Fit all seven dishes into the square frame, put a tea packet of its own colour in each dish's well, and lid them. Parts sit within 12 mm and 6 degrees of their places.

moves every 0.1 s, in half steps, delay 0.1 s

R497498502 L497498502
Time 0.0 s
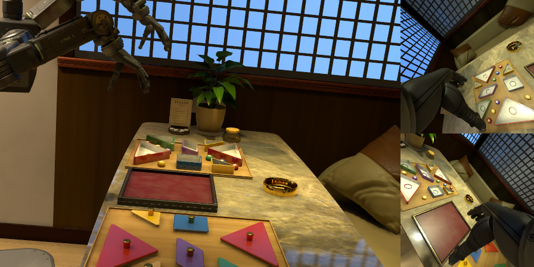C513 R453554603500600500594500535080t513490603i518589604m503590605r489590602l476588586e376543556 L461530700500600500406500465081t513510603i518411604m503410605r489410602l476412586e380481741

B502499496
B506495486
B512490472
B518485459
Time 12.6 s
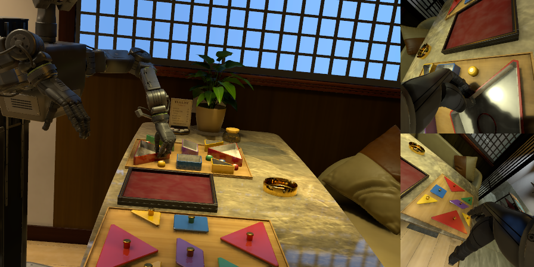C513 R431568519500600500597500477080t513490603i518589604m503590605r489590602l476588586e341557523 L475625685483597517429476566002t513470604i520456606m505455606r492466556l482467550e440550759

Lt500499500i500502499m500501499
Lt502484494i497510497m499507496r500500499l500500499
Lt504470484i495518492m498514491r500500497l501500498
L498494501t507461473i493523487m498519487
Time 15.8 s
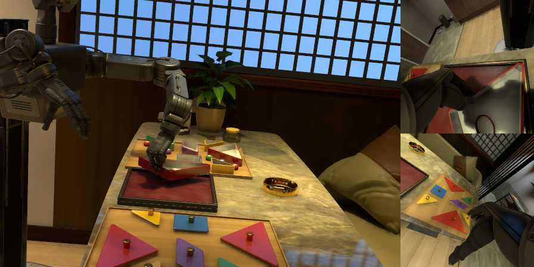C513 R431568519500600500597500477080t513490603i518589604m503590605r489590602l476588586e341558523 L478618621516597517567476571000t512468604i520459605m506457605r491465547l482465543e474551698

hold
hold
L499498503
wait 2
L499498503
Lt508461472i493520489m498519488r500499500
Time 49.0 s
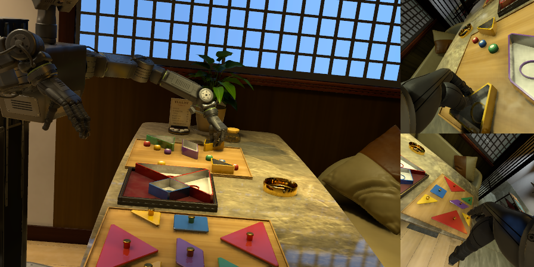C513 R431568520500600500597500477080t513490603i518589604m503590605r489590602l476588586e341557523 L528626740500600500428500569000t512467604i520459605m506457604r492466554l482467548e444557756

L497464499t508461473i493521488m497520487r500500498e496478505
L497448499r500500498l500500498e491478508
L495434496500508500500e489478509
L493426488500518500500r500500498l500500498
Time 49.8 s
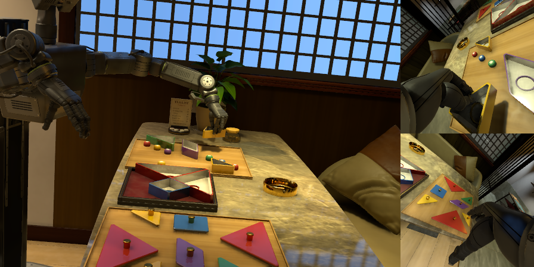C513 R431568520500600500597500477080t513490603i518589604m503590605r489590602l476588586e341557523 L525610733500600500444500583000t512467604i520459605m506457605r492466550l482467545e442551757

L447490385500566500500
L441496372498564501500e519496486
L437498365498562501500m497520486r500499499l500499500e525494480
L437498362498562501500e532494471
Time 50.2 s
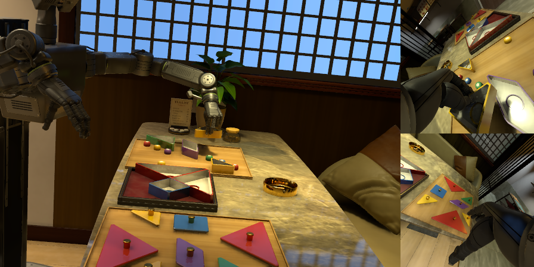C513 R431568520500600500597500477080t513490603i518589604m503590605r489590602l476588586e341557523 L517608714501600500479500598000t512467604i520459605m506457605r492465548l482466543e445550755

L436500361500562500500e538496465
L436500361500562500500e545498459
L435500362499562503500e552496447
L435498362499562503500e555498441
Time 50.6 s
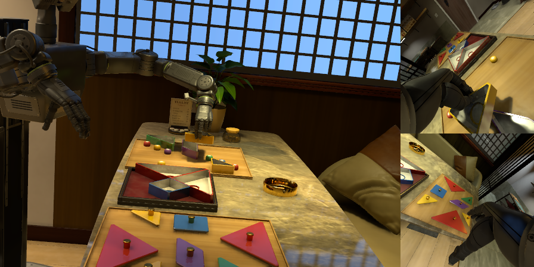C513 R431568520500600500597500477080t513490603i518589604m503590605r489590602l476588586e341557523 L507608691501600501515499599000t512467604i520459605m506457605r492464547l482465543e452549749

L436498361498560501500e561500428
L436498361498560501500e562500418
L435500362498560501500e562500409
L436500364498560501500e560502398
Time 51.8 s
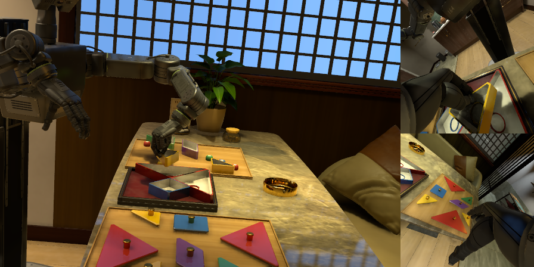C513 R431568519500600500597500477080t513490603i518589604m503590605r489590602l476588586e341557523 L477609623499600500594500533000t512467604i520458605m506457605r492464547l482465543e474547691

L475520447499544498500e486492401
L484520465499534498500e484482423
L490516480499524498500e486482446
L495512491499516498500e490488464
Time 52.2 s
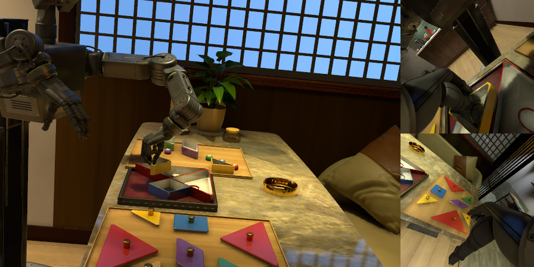C513 R431568519500600500597500477080t513490603i518589604m503590605r489590602l476588586e341557523 L473612614500600500600500508000t512467604i520458605m506457605r492464547l482465543e472545677

Le494490478
Lm497521485
hold
hold
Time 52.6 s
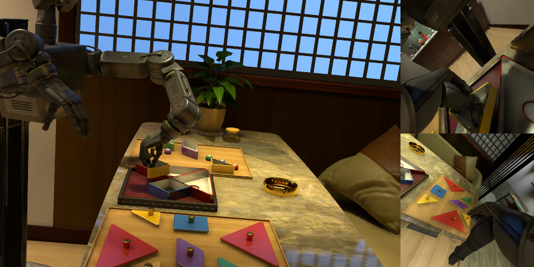C513 R431568519500600500597500477080t513490603i518589604m503590605r489590602l476588586e341557523 L473613613500600500600500503000t512467604i520458605m506457605r492464547l482465543e471544675

hold
hold
hold
L496500505
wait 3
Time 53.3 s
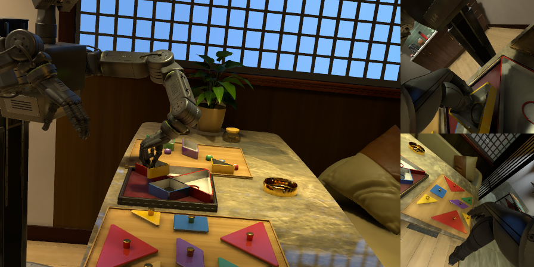C513 R431568519500600500597500477080t513490603i518589604m503590605r489590602l476588586e341557523 L472614613500600500600500503000t512467604i520458605m505457605r492464547l482465543e471544675

L499498503
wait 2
L498500504500496504500
L496502505501490509500
L494502506502486511500
L494504506501486509500
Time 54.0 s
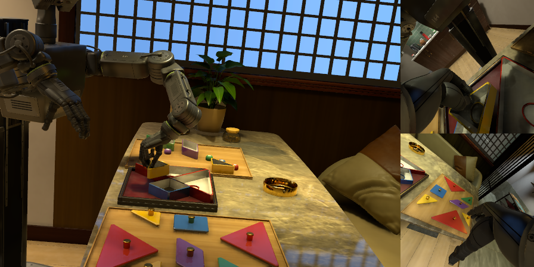C513 R431568519500600500597500477080t513490603i518589604m503590605r489590602l476588586e341557523 L472614613497600500600503506000t512467604i520458605m505457605r492464547l482465543e471545676

L496512505501490506500
L497520502
L498526501
L499526503
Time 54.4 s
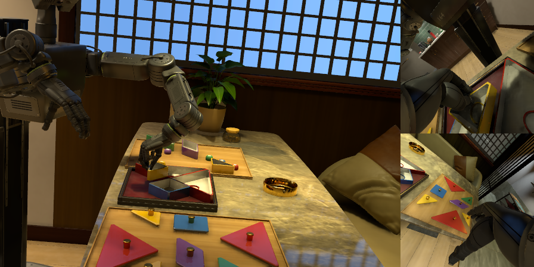C513 R431568519500600500597500477080t513490603i518589604m503590605r489590602l476588586e341557523 L471617614493600501599506512000t512467604i520458605m505457605r492464547l482465543e471548676

L499520503
L499512503
L501508502
L501508502
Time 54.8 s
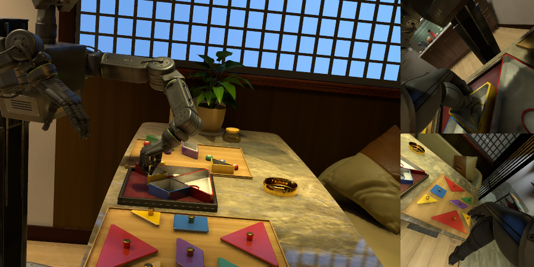C513 R431568519500600500597500477080t513490603i518589604m503590605r489590602l476588586e341557523 L472620614493600501599506512000t512467604i520458605m505457605r492464547l482465543e471550676

L499512503
L499516503
L501516502
L503512501
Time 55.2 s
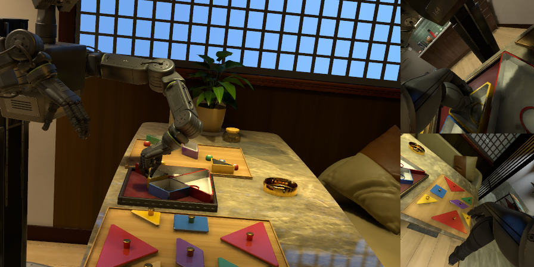C513 R431568519500600500597500477080t513490603i518589604m503590605r489590602l476588586e341557523 L472622614493600501599506512000t512467604i520458605m505457605r492464547l482465543e471552675

L504508502e498504492
L504504502e498500489
hold
hold
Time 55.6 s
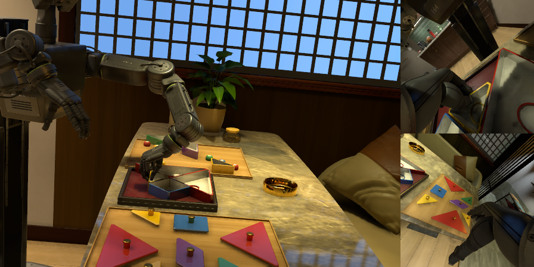C513 R431568519500600500597500477080t513490603i518589604m503590605r489590602l476588586e341557523 L473624614493600501599506512000t512467604i520458605m505457605r492464547l482465543e471553674

Lt510460472i493520489
hold
hold
Lt505477489i496511495m499512493
Lt499500500i500501500m500501500
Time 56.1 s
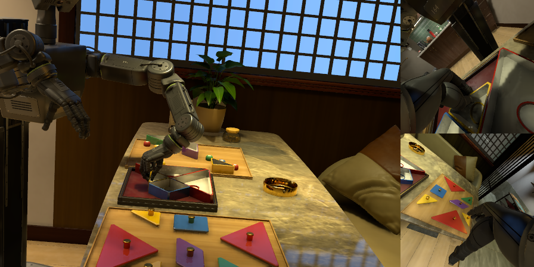C513 R431568519500600500597500477080t513490603i518589604m503590605r489590602l476588586e341557523 L473624614494600501599506512000t513467604i519458606m505457605r492464547l482465543e471552674

Lt500501500i501500500m500499500
Lt501501500i502499500m501499500
Lt501501500i500498500m501498500
Lt501502500i500497500m501497500
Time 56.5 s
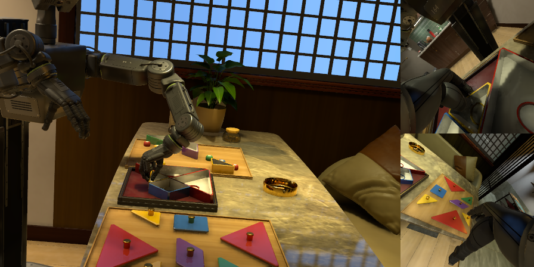C513 R431568519500600500597500477080t513490603i518589604m503590605r489590602l476588586e341557523 L473624614494600501599506512002t512470604i521456606m505455605r492464547l482465543e471552674

Lt500508499i500489499m500491499r500500501l500501502
Lt500511500i500487500m500488500r500502505
Lt500507500l501502505
Lr500501503l500500503
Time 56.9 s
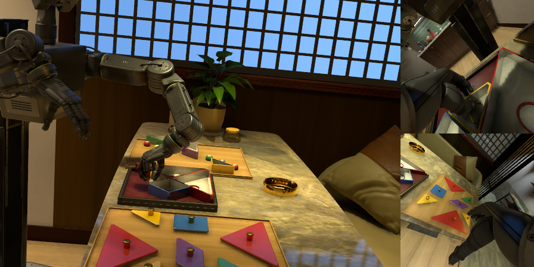C513 R431568519500600500597500477080t513490603i518589604m503590605r489590602l476588586e341557523 L473624614494600501599506512023t513479604i520444606m506443605r492466551l482466546e471552674

Lr500500502l500500503
Lr500500502
hold
L498496501r500500502l501501502
hold
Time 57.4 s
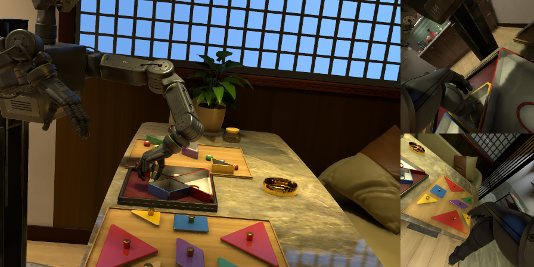C513 R431568519500600500597500477080t513490603i518589604m503590605r489590602l476588586e341557523 L473624614494600501599506512025t513479604i520442606m506442605r492466554l482467549e471552674

L498492501
L498486504
L498476504
L499466505498496501500
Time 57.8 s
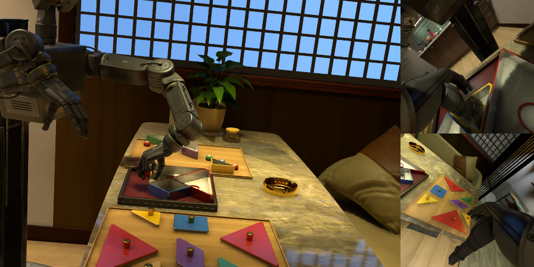C513 R431568519500600500597500477080t513490603i518589604m503590605r489590602l476588586e341557523 L473622614494600501599506512025t513479604i520442606m506442605r492466555l482467550e471551675

L499454505500490500500
L503450517499476498500
L508456533501458497500
L517466555501440497500
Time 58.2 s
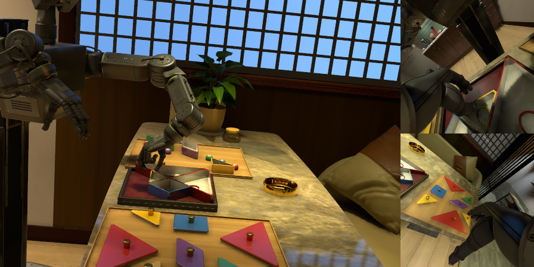C513 R431568519500600500597500477080t513490603i518589604m503590605r489590602l476588586e341557523 L473615616495600500597505524025t513479604i520442606m506442605r492466555l482467550e473546682

L522474575501430497500e508482633
L527482587501424497500e498486646
L528488593502422496500e487486644
L530494596502422496500e476492638
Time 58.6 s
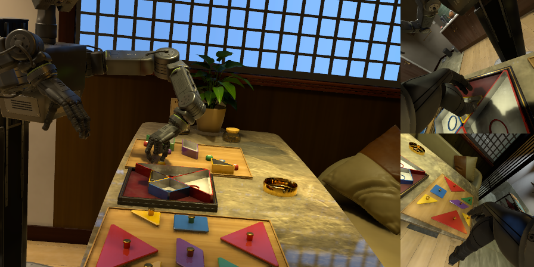C513 R431568520500600500597500477080t513490603i518589604m503590605r489590602l476588586e341557523 L478611629497600499579503562025t513479604i520442606m506442605r492466555l482467550e473542705

L533496604502422496500e465494638
L536498609503422498500e454490633
L537500615503422498500e447482621
L537500615503422498500e440488614
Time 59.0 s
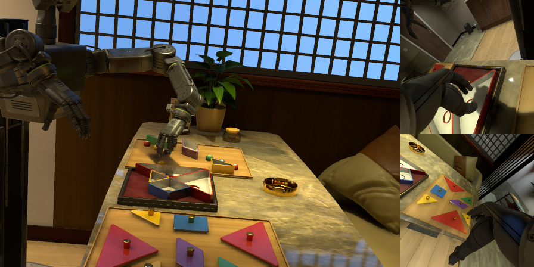C513 R431568519500600500597500477080t513490603i518589604m503590605r489590602l476588586e341557523 L484611647499600500543500590025t513479604i520442606m506442605r492466555l482467550e466540728

L537500615506422499500e434498608
L537498615506422499500e430512601
L537498615504422500500e426516594
L537498615504422500500e424520586
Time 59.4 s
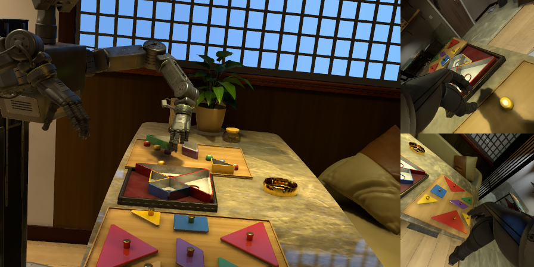C513 R431568519500600500597500477080t513490603i518589604m503590605r489590602l476588586e341558523 L491611666499600503498497600025t513479604i520442606m506442605r492466555l482467550e454541746

L537500615505420501500e425526576
L539500614505420501500e429528564
L539500614507420503500e437520550
L540500616507422503500
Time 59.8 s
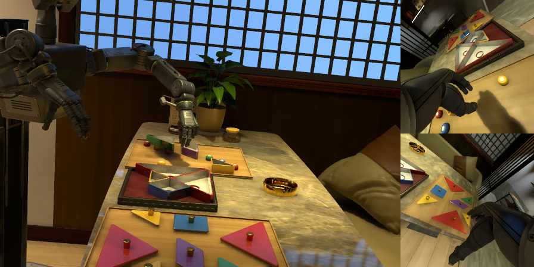C513 R431568520500600500597500477080t513490603i518589604m503590605r489590602l476588586e341557523 L497611686497600504454495588025t513479604i520442606m506442605r492466555l482467550e441545758

L540500616507422503500
L538500613507422503500
L536500605505420504500
L533502597505420504500
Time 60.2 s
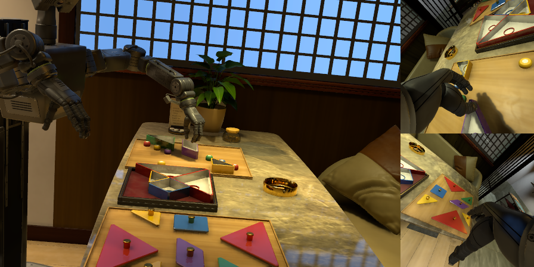C513 R431568520500600500597500477080t513490603i518589604m503590605r489590602l476588586e341558523 L503611704492600504419491559025t513479604i520442606m506442605r492466555l482467550e433548763

L533508592505420504500
L530514585505426504500
L525520572504432502500
L518522552504444502500
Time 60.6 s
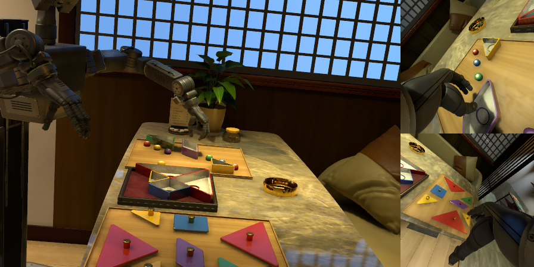C513 R431568520500600500597500477080t513490603i518589604m503590605r489590602l476588586e341558523 L508613719488599501402488518025t513479604i520442606m506442605r492466555l482467550e430549764

L510524531501456502500
L505524516501470502500
L501524506
L499518503
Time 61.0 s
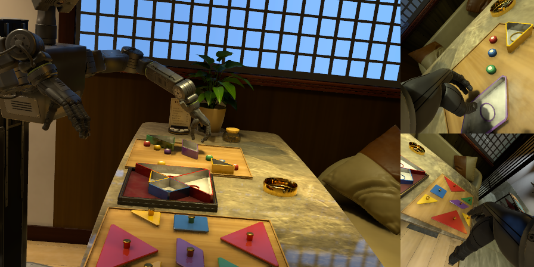C513 R431568520500600500597500477080t513490603i518589604m503590605r489590602l476588586e341558523 L510618723487599499401487498025t513479604i520442606m506442605r492466555l482467550e432550763

L498510501
hold
hold
hold
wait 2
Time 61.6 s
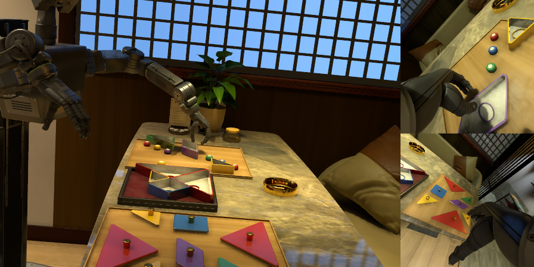C513 R431568520500600500597500477080t513490603i518589604m503590605r489590602l476588586e341558523 L510619723487599499401487497025t513479604i520442606m506442605r492466555l482467550e432550763

L499500498
hold
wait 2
L497506499t500498500i500505500m500503500
L499514498t500496500i500507500m500505500
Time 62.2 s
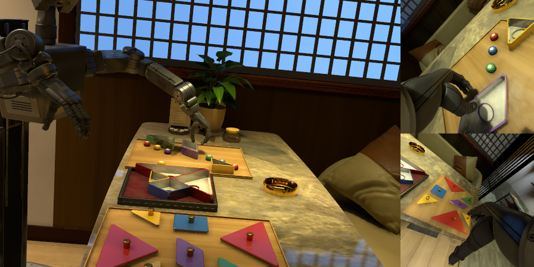C513 R431568520500600500597500477080t513490603i518589604m503590605r489590602l476588586e341558523 L510619723487599499401487497023t513479604i520443606m506443605r492466555l482467550e433550763

L499524498t500496500i500507499m500505500
L500528500t500496500i499507499m500506499
L498526501t500496500i500506500m500506500
L498520501t500496500m500505500
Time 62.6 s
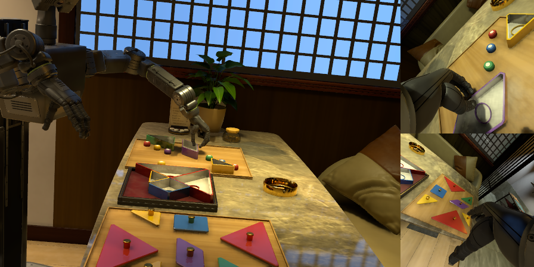C513 R431568520500600500597500477080t513490603i518589604m503590605r489590602l476588586e341558523 L510624722487599500401487497010t513474604i520452605m506450605r492466555l482467550e434550762

Lt500496500i500505500m500505500
Lt500496500i499501500m500505500
L498502501t500496500m499505500
Lt500496500
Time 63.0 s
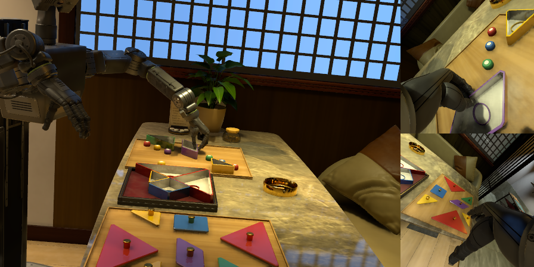C513 R431568520500600500597500477080t513490603i518589604m503590605r489590602l476588586e341558523 L510625722487599499401487497002t513469604i520455606m506455606r492466555l482467550e435551762

Lt500498500i500502499m500501499
Lt501484494i498510496m499508495r500500499l500500499
L498494501t504470483i496517492m499516490r500500498l500500498
L498484501t506461473i495521488m498521486r500500497
L497466499l501500498
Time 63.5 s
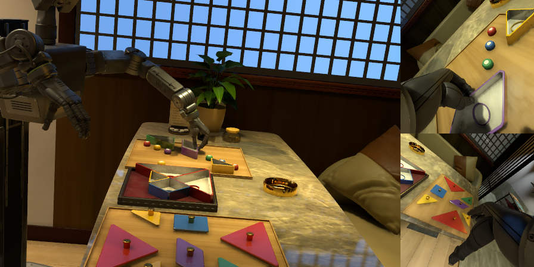C513 R431568520500600500597500477080t513490603i518589604m503590605r489590602l476588586e341558523 L510625722487599499401487497000t513467604i520457605m504457605r492466554l482467549e434551762

L497448499r500500498l501500498
L498434497500508500500r500500498
L496430493500518500500r500500498l500500498
L486440478500536500500
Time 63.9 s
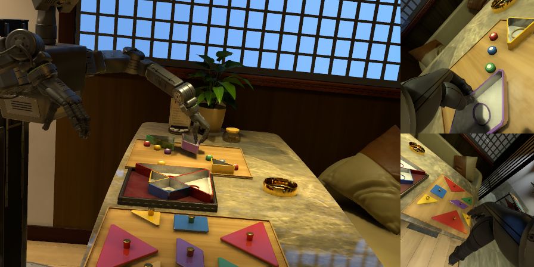C513 R431568520500600500597500477080t513490603i518589604m503590605r489590602l476588586e341558523 L510617722487599500401487499000t513466604i519457605m505457605r492466551l483467547e432550764

L479454461500552500500r500500498l500500498
L469468446500564500500
L465478435500568500500
L460486431500568500500m498519487r499499499l500499499
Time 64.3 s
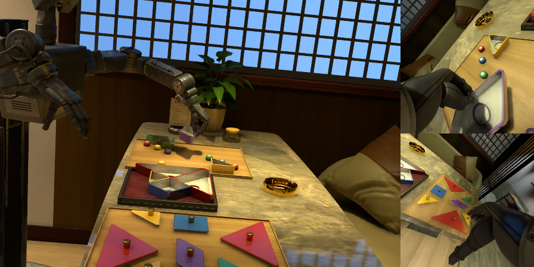C513 R431568520500600500597500477080t513490603i518589604m503590605r489590602l476588586e341558523 L507609716488599504405487528000t513466604i519457605m505457605r492467549l482467545e430550765

L461492428500568500500
L458496423498570501500e519486489
L454498416498570501500
L450498411498570501500i495521488r500499499l500499499
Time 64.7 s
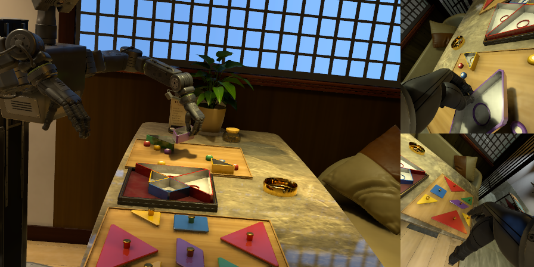C513 R431568520500600500597500477080t513490603i518589604m503590605r489590602l476588586e341557523 L500608703490599508424487563000t513466604i519457605m505457605r491466548l482466544e433548763

L447500408500568500500
L447500408501568502500
L446500407501568502500
L448498407498570501500
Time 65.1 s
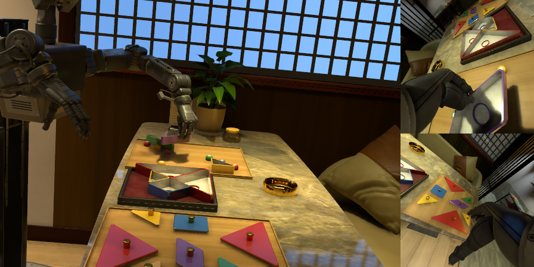C513 R431568520500600500597500477080t513490603i518589604m503590605r489590602l476588586e341557523 L492608688495599512454487588000t513466604i519457605m505457605r492465547l482465543e440546759

L448498407498570501500e560486452
L447500408498568501500e561484446
L447500408500568500500e565484437
L448500410500568500500
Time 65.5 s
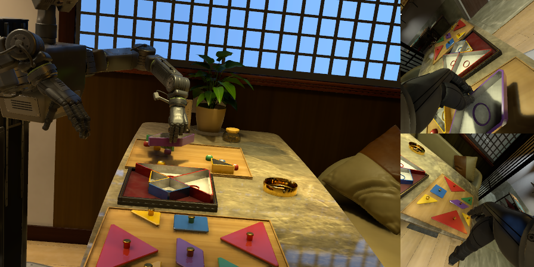C513 R431568520500600500597500477080t513490603i518589604m503590605r489590602l476588586e341557523 L484608672499599513493487599000t513466604i519457605m505457605r492465547l482465543e450544751

L449498409500568500500
L448498410498568501500
L448498410498568501500
L448498410500568500500e559502405
